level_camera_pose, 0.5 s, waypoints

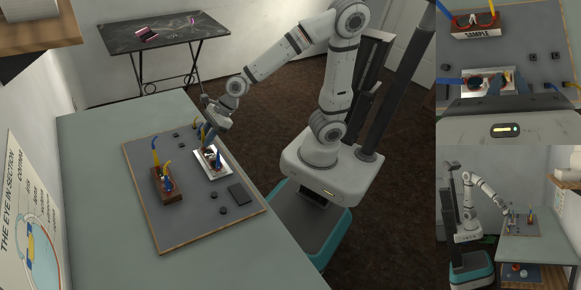R -47 667 770, -50 83 -25, -44 0 90, 30. Base. Camera 741, 0 67 74, 100 0 0
R488667442450583475456500590030 B500500500

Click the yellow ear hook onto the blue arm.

R491666444450583475456500590034
